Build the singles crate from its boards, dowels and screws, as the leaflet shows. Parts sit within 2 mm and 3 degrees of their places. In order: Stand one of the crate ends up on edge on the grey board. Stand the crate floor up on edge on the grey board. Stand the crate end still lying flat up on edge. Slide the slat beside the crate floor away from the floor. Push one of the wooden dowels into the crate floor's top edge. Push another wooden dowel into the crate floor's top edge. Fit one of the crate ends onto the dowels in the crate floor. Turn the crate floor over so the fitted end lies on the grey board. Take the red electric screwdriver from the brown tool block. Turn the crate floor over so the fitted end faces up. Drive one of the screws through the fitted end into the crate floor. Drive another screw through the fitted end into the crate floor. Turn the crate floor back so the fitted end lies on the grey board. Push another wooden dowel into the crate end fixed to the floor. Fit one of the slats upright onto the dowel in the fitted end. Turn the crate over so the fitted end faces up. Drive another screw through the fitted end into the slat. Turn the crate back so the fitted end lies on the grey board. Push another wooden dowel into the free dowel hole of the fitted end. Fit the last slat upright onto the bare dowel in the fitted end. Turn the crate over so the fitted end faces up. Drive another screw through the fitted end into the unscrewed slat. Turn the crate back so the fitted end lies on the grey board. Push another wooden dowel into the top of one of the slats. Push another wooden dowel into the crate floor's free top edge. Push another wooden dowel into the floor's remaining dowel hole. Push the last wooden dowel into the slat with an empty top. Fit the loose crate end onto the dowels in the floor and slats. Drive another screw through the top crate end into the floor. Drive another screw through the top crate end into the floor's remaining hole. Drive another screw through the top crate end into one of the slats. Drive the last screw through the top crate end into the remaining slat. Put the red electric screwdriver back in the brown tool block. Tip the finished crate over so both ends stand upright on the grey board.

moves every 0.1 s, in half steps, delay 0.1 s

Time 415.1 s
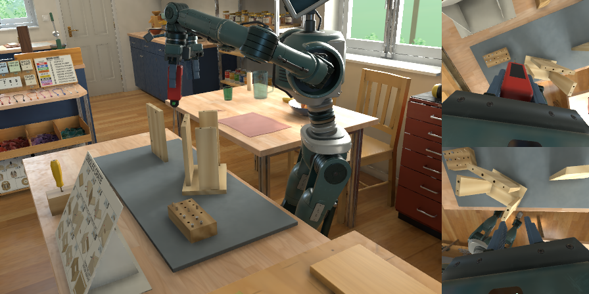C522 R467585648504599483440515578038e503558716 L457571562486599497506504600042e522536518

R471570524499520520500e515528538
R449570513477510523500e520548548
R444556505468504520500
R454540502472500516500
R474520499483500510500
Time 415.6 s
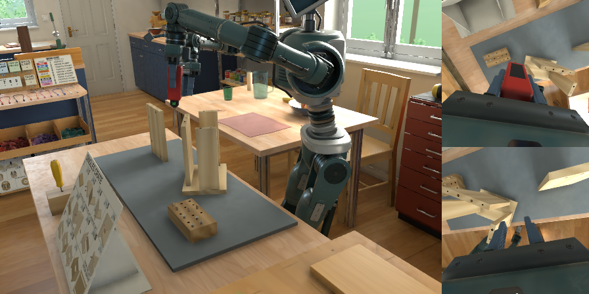C522 R457602652485596475449514585038e507564725 L457571562486599497506504600042e522536518

hold
hold
hold
B500501501
B499503510
R500500500 B497508526
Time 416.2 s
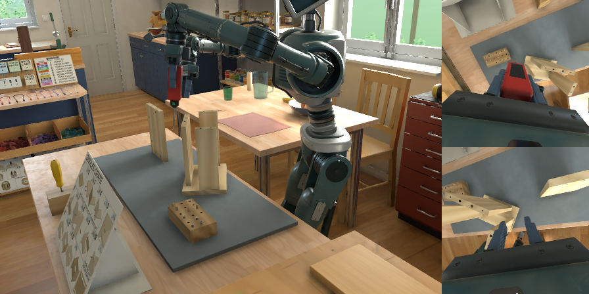C522 R455603652482594470448517584038e509567727 L457571562486599497506504600042e522536518

B494513544
B492518557
B491520563
B492519562
B493516554
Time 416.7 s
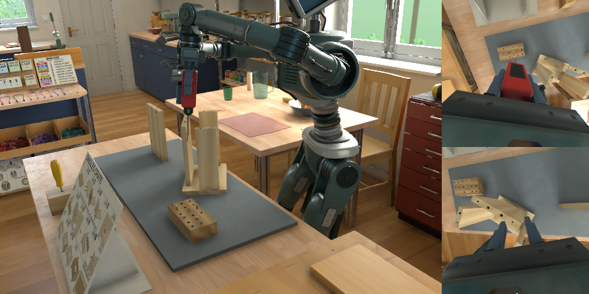C522 R455603624487594468435517574038e497567706 L473571535487599495490504599042e543536502

B494512541
B497507523
B499504512
B500505517
B499511534
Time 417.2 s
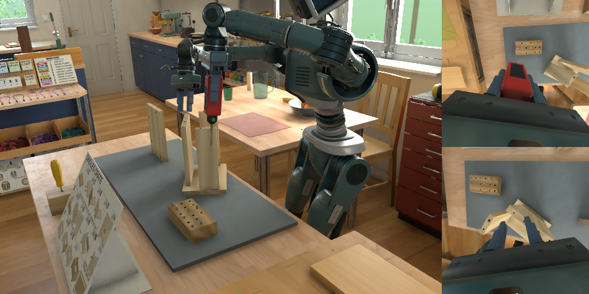C522 R459603601491594467426516565038e489567688 L488571515487599493477504597042e562536492

B498517551
B497521562
B497522565
B497520561
B498516550
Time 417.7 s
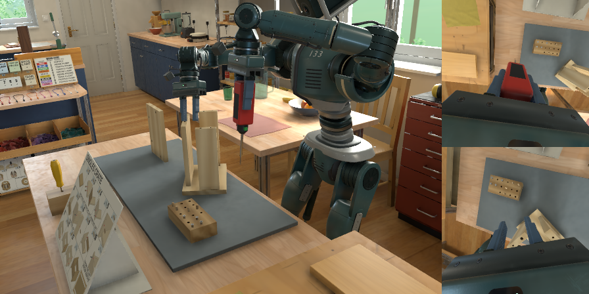C522 R468603569498594466415517551038e481567661 L511571490489599491459504591042e589536481

B499511534
B500506517
B500504512
B501507523
B503513541
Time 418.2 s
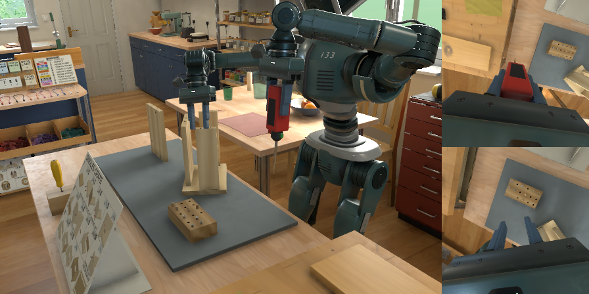C522 R476603550502594466410516541038e479567642 L528571477490599490449504586042e606536476

B504518556
B504521563
B503521563
B503518555
B502513542
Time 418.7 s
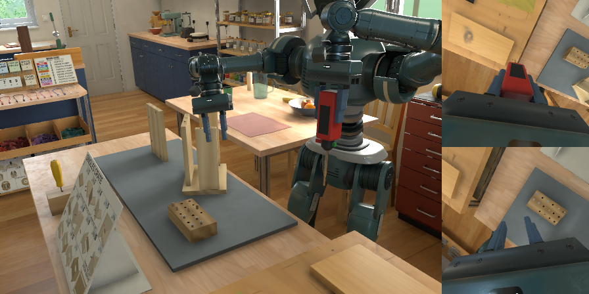C522 R492604519508594467404517522038e477567610 L558571457492599488433504575042e634536472

B501508523
hold
hold
hold
hold
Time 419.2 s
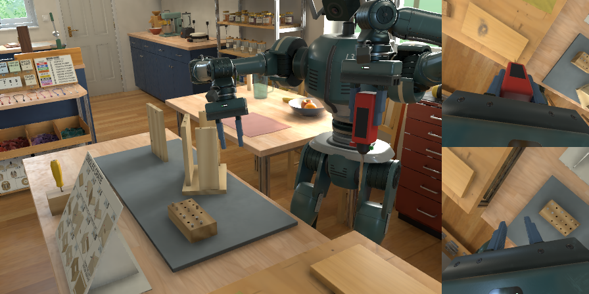C522 R500603507511594467402516515038e478567597 L571571451493599488428504569042e646536472

hold
hold
hold
R490520513511500505481
R479544527524500511500
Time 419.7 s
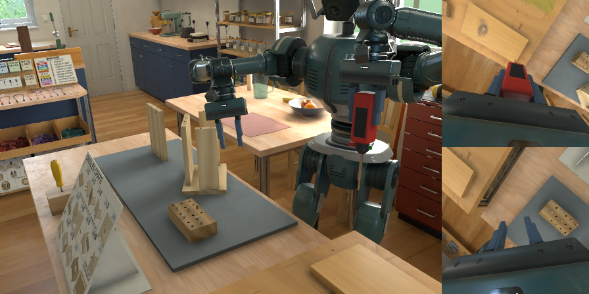C522 R500603508511594467402517515038e478567597 L571571451493599487428504569042e646536472

R469566538534500516500
R458580546539500517500
R450586549534500514500
R448586547525498509500
R447584545517496504500
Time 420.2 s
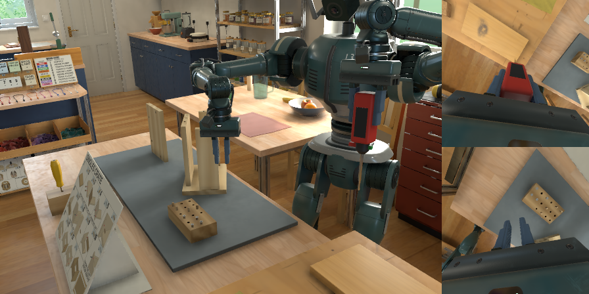C522 R491621517500600495401500517019e479570594 L571571451493599488428504569042e646536472

R449584545508496503500
R451584545
R454584546500498498500
R456582546498498496500
R458578546496498497500
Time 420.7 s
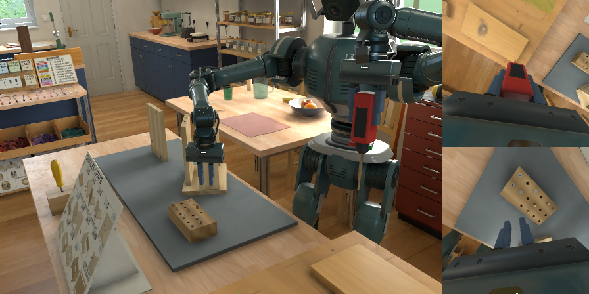C522 R478643529498600503401498514019e478578602 L571571451493599488428504569042e646536472

R467564539496498499500
R475548527498498498500
R486526514
hold
hold
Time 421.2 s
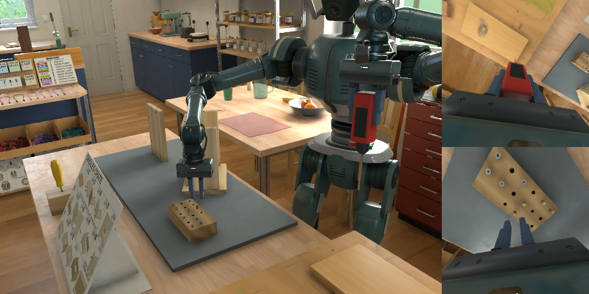C522 R470659538500600500401500513019e478584610 L571571451493599488428504569042e646536472

hold
R501508496
R501518490
R500526488
R500526488
R499524494
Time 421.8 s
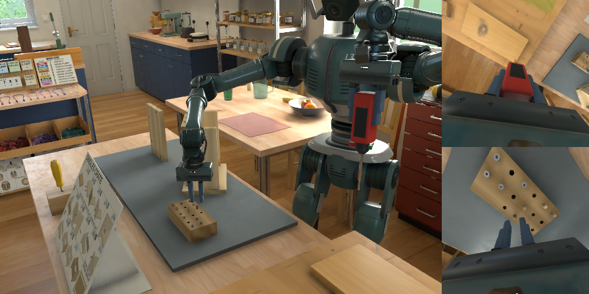C522 R470662536500600501401500513019e479586608 L571571451493599488428504569042e646536472

R500518498
R500512500
R500504500
hold
R500498500498500500481
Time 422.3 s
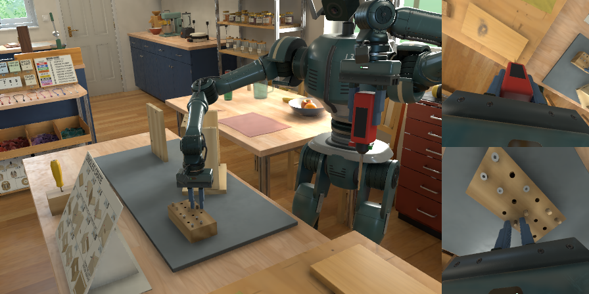C522 R470666536500600500401500513019e479588606 L571571451493599488428504569042e646536472

hold
R500500502500500500500
hold
hold
hold
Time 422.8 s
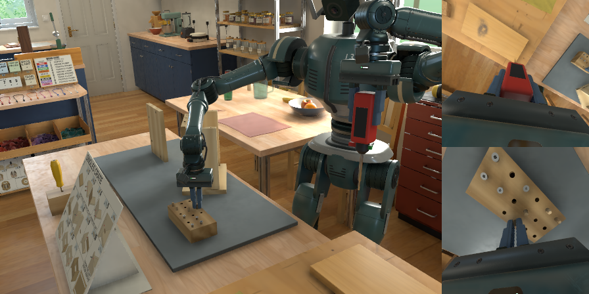C522 R470666536500600500401500513006e479587606 L571571451493599488428504569042e646536472

hold
hold
hold
hold
R500492500
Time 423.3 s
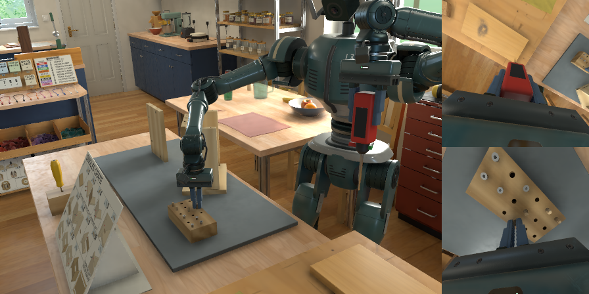C522 R470666536500600500401500513006e479587606 L571571451493599488428504569042e646536472

R500482500
R500470500
R498462502
R498452512
R499444524
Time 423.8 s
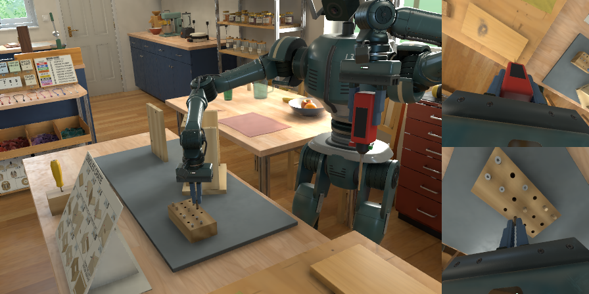C522 R470660536500600500401500513006e478585608 L571571451493599488428504569042e646536472

R503432540500500502500e488460546
R503422552
R504416558502500502500
R506416560
R506416562
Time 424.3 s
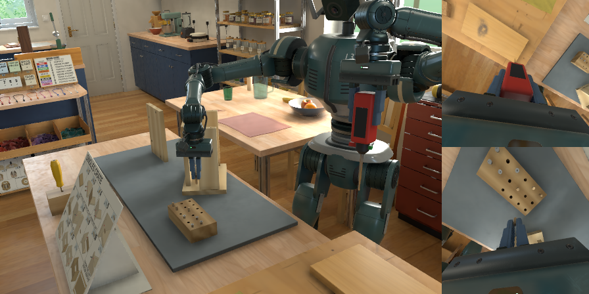C522 R470642547499600500401499513006e476576621 L571571451493599488428504569042e646536472

R506418562
R508418563502500500500
R511420565
R511422567
R509428571
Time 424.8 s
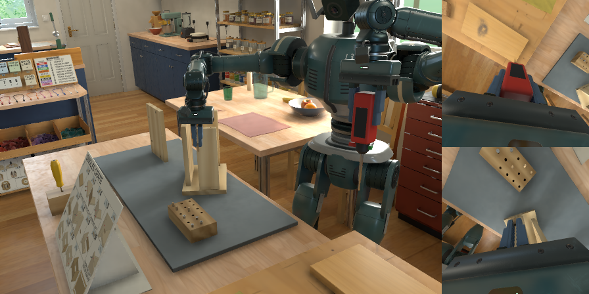C522 R473620563498600500401498513006e478568638 L571571451493599488428504569042e646536472

R508442580
R507460582500500498500
R505478572499500496500
R501492556
R500498530
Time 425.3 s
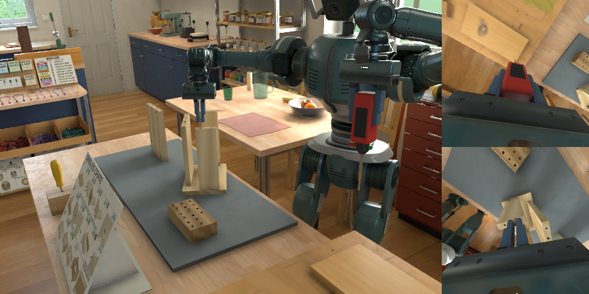C522 R475607583499600500401499513006e485565656 L571571451493599488428504569042e646536472

hold
R500502502
hold
R500502500
R497504494
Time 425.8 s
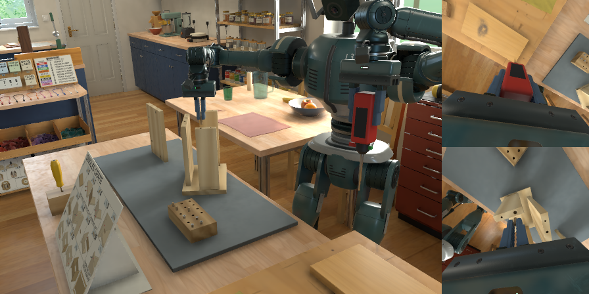C522 R475607587500600500401500512006e487565660 L571571451493599488428504569042e646536472

R496508488
R496512488
R497514492
R498514496
R500512498
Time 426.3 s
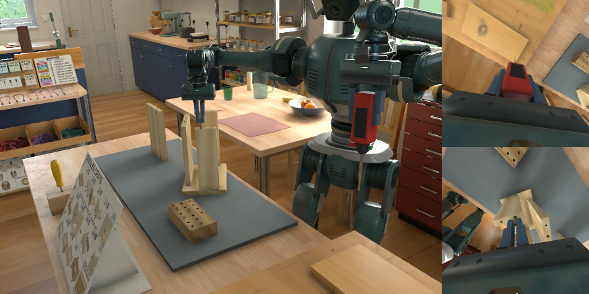C522 R474609585500600500401500513006e486565658 L571571451493599488428504569042e646536472

R498518498
R500520500
R500520502
hold
hold
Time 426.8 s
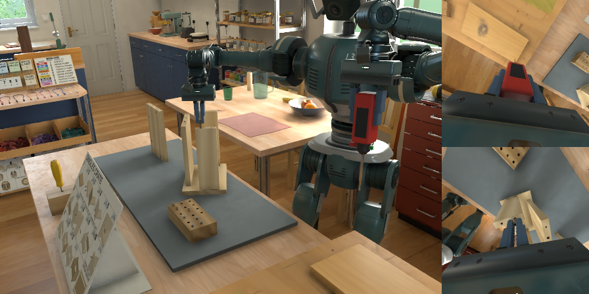C522 R474609584499600500401499513006e486565658 L571571451493599488428504569042e646536472

R499512504
R499504506
R499496508
R501488510
R501484510
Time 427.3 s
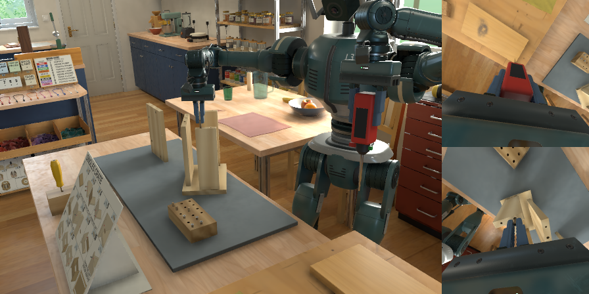C522 R474609585500600500401500513006e486565658 L571571451493599488428504569042e646536472

R501488510
hold
hold
hold
R501504494
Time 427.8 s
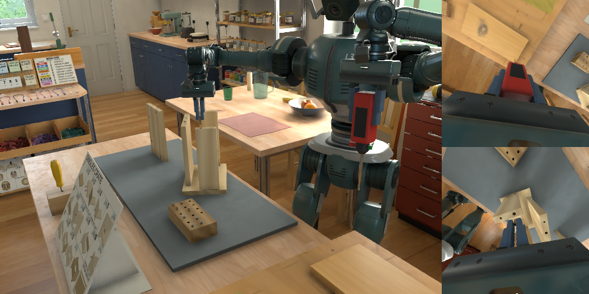C522 R474607586500600500401500512006e487565659 L571571451493599487428504569042e646536472

R500510488
R498512488
R499512490
R499512494
R500512498
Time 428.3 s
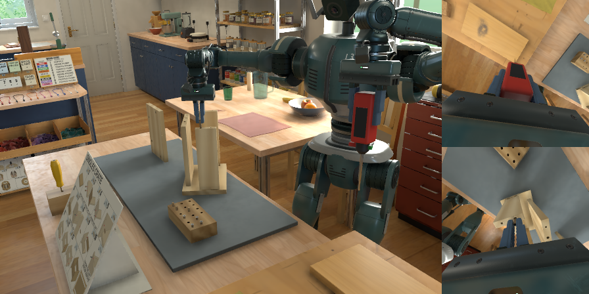C522 R474609584500600500401500512006e486566657 L571571451493599488428504569042e646536472

R500512502
R500510502
hold
R500502502
hold
hold
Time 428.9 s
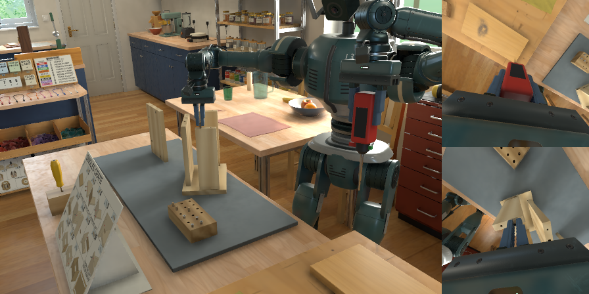C522 R474611584500600500401500513006e486566657 L571571451493599488428504569042e646536472

R500500502500500500510
R500494502500500500509
R500480502
R501470504
R500478502
hold
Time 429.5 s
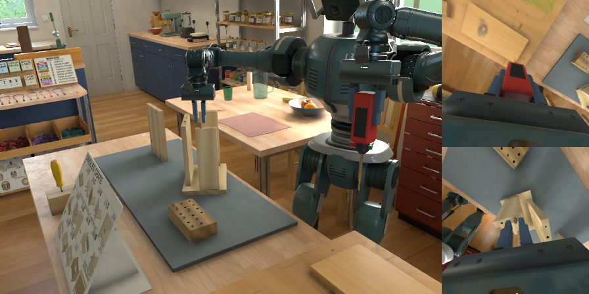C522 R474608584500600500401500512015e486565657 L571571451493599488428504569042e646536472

R500498500
R500500500500500500485
hold
hold
hold
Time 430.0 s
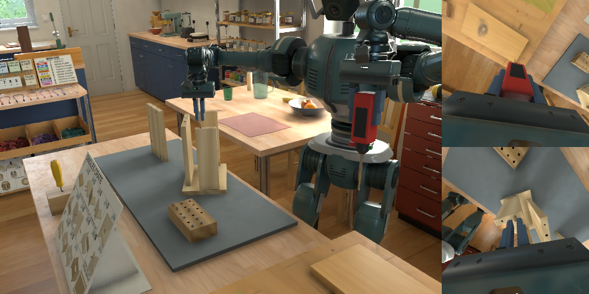C522 R474607584500600500401500512003e486565657 L571571451493599488428504569042e646536472

hold
R500510502
R500522502
R500528500
R500526500
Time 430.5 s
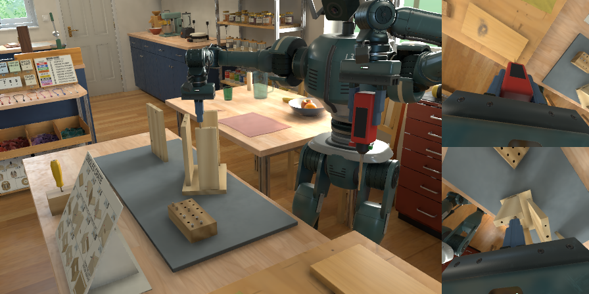C522 R474609584500600500401500513000e486566658 L571571451493599488428504569042e646536472

R500534500
R500538502
R500534502
R500530502
R500520502
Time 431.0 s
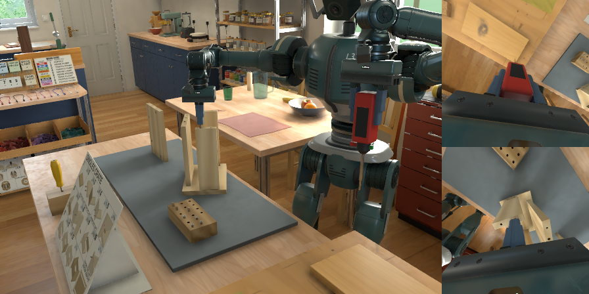C522 R474611584498600499401498513000e486566658 L572571451493599487428504569042e646536472

R500512502
R502510502
hold
hold
hold
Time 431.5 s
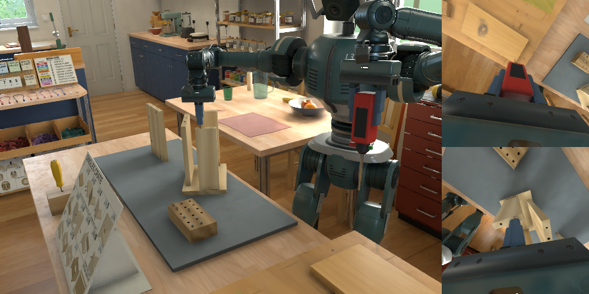C522 R474610584499600500401499513000e486566658 L571571451493599488428504569042e646536472

hold
R498518500
R500526502
R500532502
R500536502
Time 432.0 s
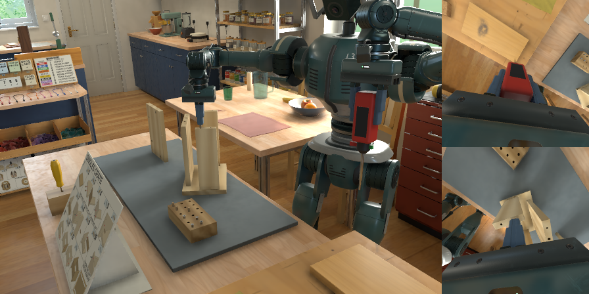C522 R475611584498600499401499513000e486566658 L572571452493599487428504569042e646536472

R498536502
R500532502
R500518502
R500504502
R500494502
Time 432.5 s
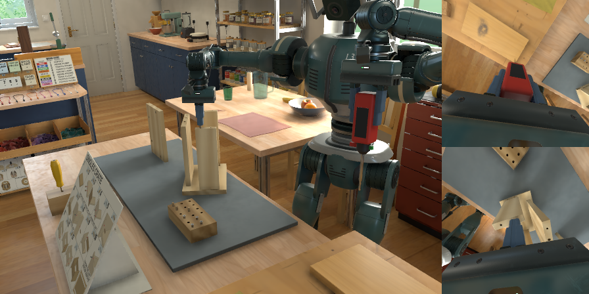C522 R475611584499600500401499512000e486566658 L571571451493599488428504569042e646536472

R498484502
hold
R502494500
hold
hold
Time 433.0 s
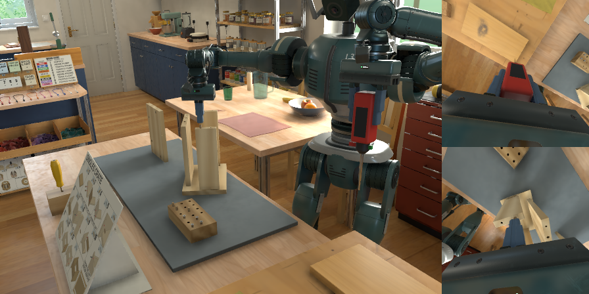C522 R474609584500600500401500513000e486566658 L571571451493599487428504569042e646536472

R498496488500500500519
R496496470e484492472 Le498500500
R491510447500498502500
R487526429
R488548423
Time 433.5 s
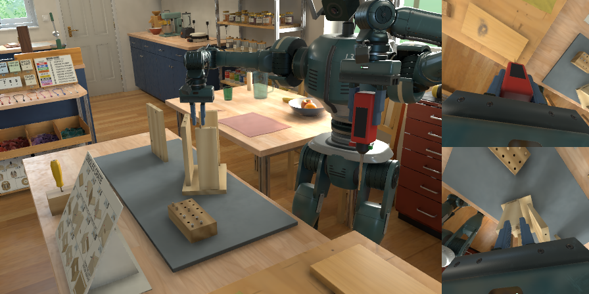C522 R473611574499600500401499512019e481565648 L571571451493599487428504569042e646536472

R488564425498500502500
R489578431
R489582435
R488584437
R488586439
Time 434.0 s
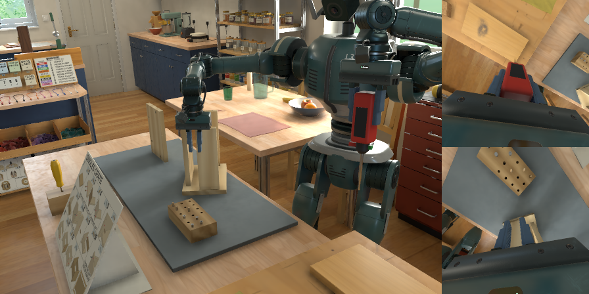C522 R470628557498600500401498512019e477570634 L571571451493599487428504569042e646536472

R486586439498500498500
R484584438
R482580436e504530425
R482576438500500500500
R483562448
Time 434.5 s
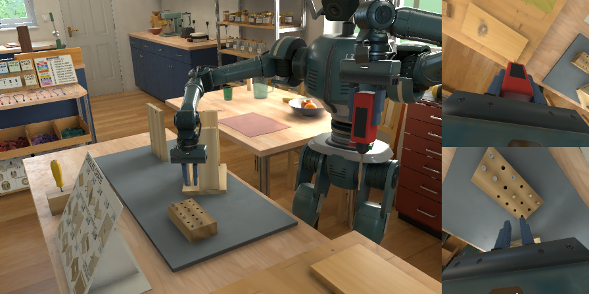C522 R466650541500600500401500512019e476579615 L571571451493599487428504569042e646536472

R487546461500502498500
R491524479
R497508492498500500500
R500500500
hold
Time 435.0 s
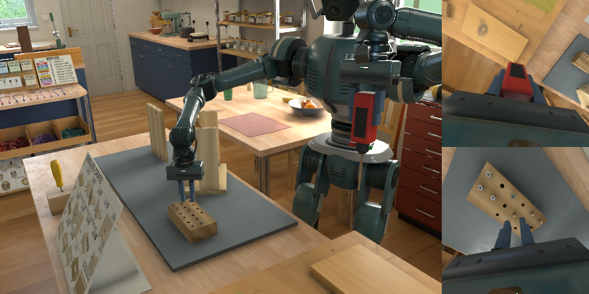C522 R463658533501600500401501512019e479583604 L571571451493599488428504569042e646536472

hold
hold
R500510498
R501520494
R501528492
R499530492
